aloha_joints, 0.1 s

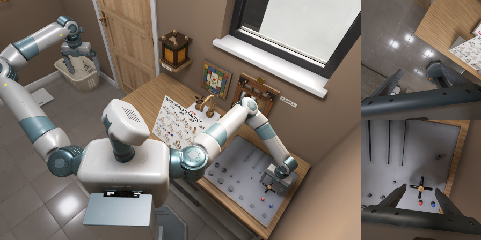R joints 85 35 120 104 102 65 78, 180 -719 63, -1 0 -100, -66 -75 1, 98. L joints 129 44 -112 89 -63 98 -139, 605 321 514, 0 0 -100, 0 -100 0, 128. Torso joints 822. Base. Camera -328 -185 1279, 63 -1 -78, 2 -100 2
[2.257, 0.774, -1.950, 1.550, -1.100, 1.705, -2.426, 1.00, 1.482, 0.618, 2.096, 1.815, 1.772, 1.128, 1.367, 0.76, 0.822, 0.000, 0.000, 0.000]

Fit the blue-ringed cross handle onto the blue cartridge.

[2.257, 0.775, -1.950, 1.551, -1.100, 1.705, -2.426, 1.00, 1.451, 0.625, 2.138, 1.791, 1.795, 1.108, 1.368, 0.76, 0.822, 0.000, 0.000, 0.000]
